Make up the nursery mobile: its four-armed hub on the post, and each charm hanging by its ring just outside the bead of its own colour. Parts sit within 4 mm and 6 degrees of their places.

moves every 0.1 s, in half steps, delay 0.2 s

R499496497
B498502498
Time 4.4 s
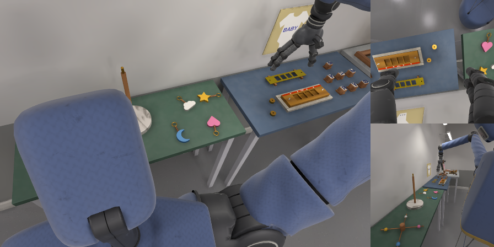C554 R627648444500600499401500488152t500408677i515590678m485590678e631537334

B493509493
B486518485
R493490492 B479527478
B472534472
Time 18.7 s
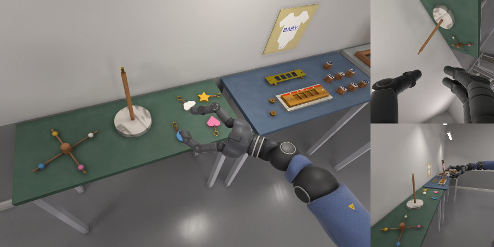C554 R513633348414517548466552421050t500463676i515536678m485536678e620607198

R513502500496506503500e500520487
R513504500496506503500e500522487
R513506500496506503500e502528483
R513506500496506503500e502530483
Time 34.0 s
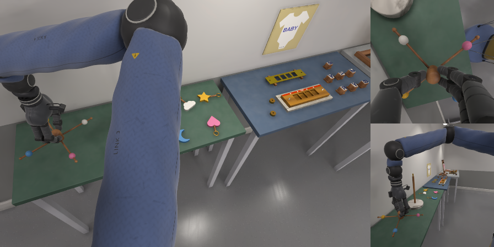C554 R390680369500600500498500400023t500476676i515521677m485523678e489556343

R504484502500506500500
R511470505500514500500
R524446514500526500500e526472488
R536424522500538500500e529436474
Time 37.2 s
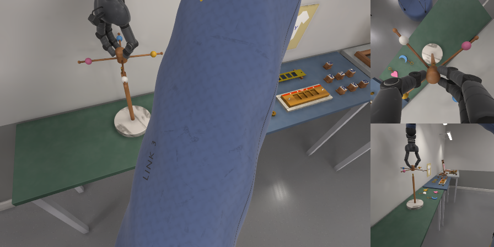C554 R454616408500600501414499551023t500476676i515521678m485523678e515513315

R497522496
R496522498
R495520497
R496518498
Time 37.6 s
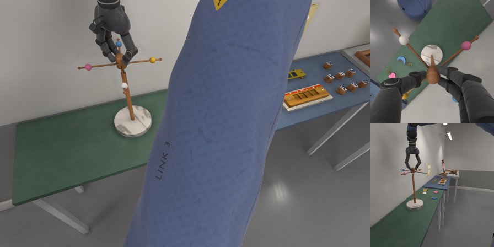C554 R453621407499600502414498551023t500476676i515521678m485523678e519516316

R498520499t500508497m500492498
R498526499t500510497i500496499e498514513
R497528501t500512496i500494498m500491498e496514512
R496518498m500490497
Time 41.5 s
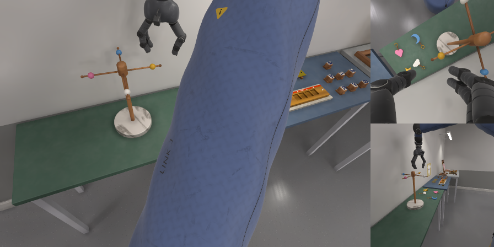C554 R490623425498600500401498516074t500451676i515548678m485547678e522518316

R581564543504438497500e517570538
R579566539502436496500e513576540
R573572537502436496500e511578541
R567574536502438496500e509584540
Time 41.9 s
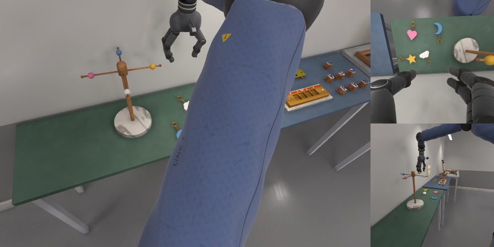C554 R509637435499600501405499470074t500451676i515548678m485547678e527530323

R564578534502438496500e503586539
R560584532501436498500e499590538
R555588528503436499500e501594538
R550592525504438497500e497596537
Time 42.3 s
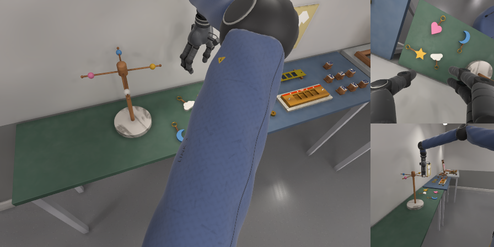C554 R525654443499600500430499429074t500451676i515548678m485547678e530546330

R544598524502440496500e488600534
R535604520501442498500e483608534
R524602514501450498500e486608529
R516594508503462499500e489594521
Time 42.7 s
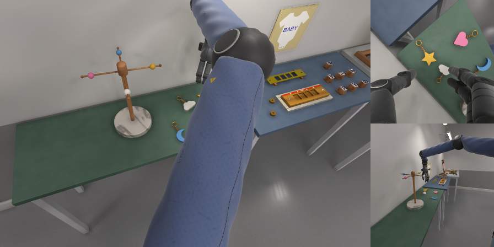C554 R536675449499600499469499405074t500451676i515548678m485547678e530565337

R505574503503474499500e487576516
R501546498501486498500e488560514
R498522495
R497506496
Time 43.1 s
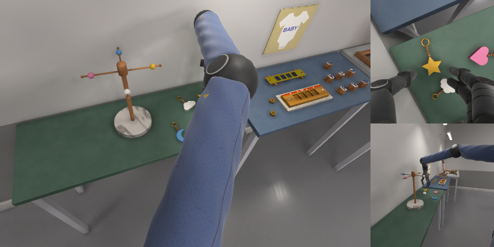C554 R540694451499600500495500400074t500451676i515548678m485547678e529582341

hold
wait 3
R498498495
R497496492
hold
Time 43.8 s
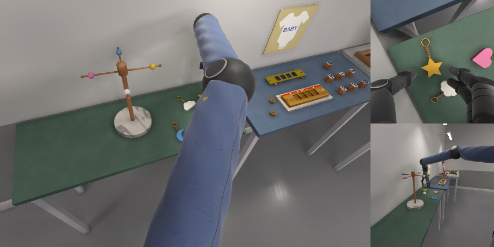C554 R540696451500600500496500400074t500451676i515548678m485547678e528585342

hold
R497498496
hold
R497500496
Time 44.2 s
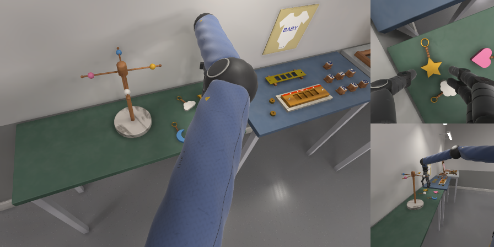C554 R540696451500600500496500400074t500451676i515548678m485547678e529585341

R496510498
R494524499
R494538499501498498500
R496546498
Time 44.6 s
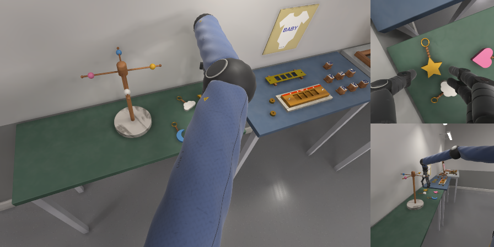C554 R540697451500600500496500400074t500451676i515548678m485547678e528586342

R497546496
R497536496502500501500
R497522496
R498512495
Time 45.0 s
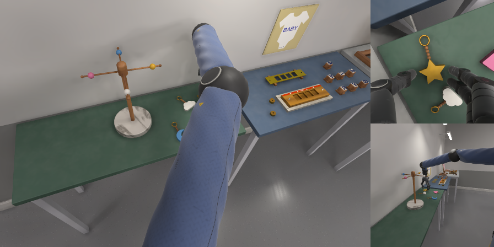C554 R539707452500600500496500400074t500451676i515548678m485547678e527593343

hold
Rm500501500
hold
Rm500502500
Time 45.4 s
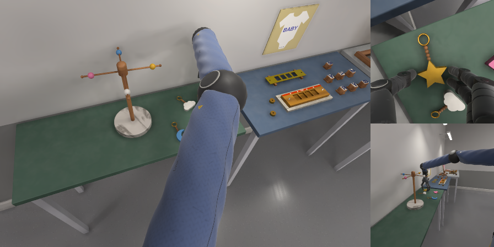C554 R539710452500600500496500400074t500451676i515547678m485547678e526595343

R497504496i500502500
Ri500502501
Rt500504500i500496501m500496501
R496498498t500512500i500489501m500489501
R496494500t500503500i500497500m500497500
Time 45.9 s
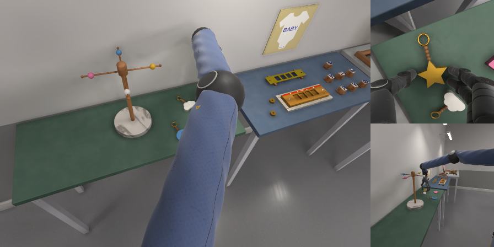C554 R539710452500600499496499400074t500451676i515547677m485547678e526596343

R496500500t500507499i500493499m500493499
R496506498t500510498i500492499m500492499
Rt500511498i500491499m500491499
Rt500511498i500489499m500489499
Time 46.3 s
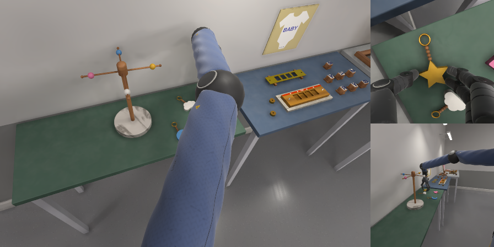C554 R539710452500600500496500400064t500457676i515543678m485543678e525595343

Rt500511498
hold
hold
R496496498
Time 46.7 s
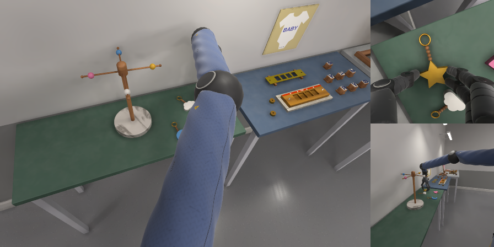C554 R539710452500600499496499400060t500459676i515542678m485542678e525596344

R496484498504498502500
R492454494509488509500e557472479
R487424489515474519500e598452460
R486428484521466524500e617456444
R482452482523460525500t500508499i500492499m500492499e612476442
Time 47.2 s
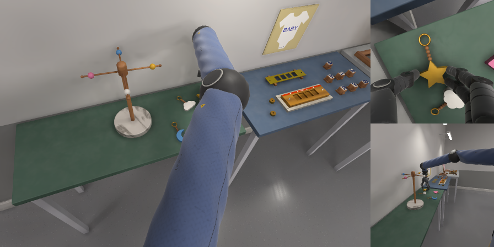C554 R538707452497600502501502400060t500458676i515541678m485541678e531592341

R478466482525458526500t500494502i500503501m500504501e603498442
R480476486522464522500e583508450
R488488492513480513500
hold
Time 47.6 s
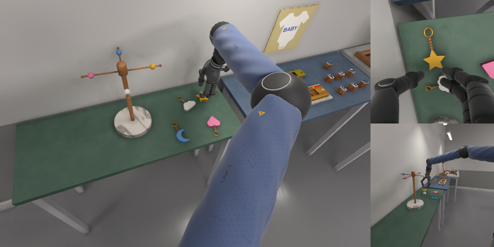C554 R534695449478596515527521406038t500470675i515531677m485530677e556583327

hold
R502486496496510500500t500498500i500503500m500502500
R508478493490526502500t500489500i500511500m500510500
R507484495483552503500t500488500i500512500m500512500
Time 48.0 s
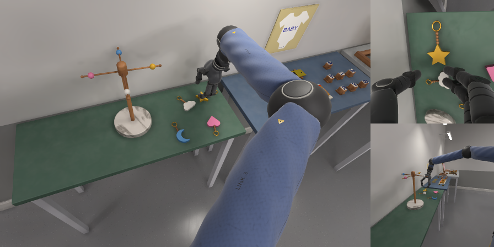C554 R532694449471594518533528410050t500463676i515535678m485536678e562583324

R506496496475574505500
R504504502470588505500
R502506501470594503500
R499504502472596502500
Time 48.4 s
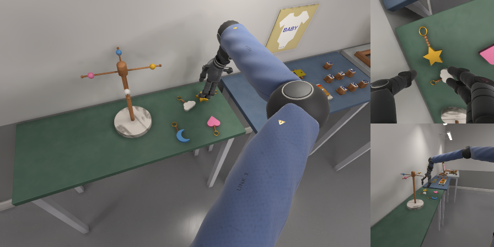C554 R534692448475595517498517401072t500452676i515546678m485547678e561585324

R501502503473596500500
R500498504476596499500
R498498504479596498500
R499494502479598496500
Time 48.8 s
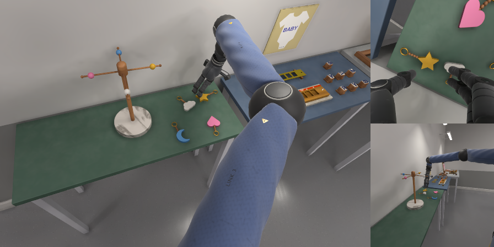C554 R536693449483598511432496427075t500451676i515547678m485548678e553591330

R499492502482598496500
R498492504485596495500
R499494502486594493500e406506540
R497498501488586492500e405502538
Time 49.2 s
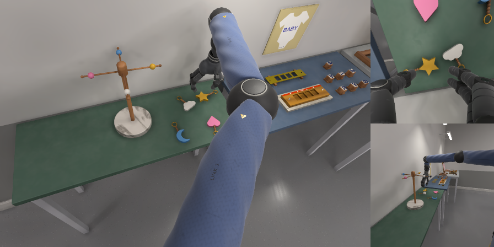C554 R536693451491599506401491493075t500451676i515548678m485548678e542595336

R499500502493574492500e413510530
R499514497495550493500e428518527
R498522495497526496500e449524517
R498514495499510497500e468520511
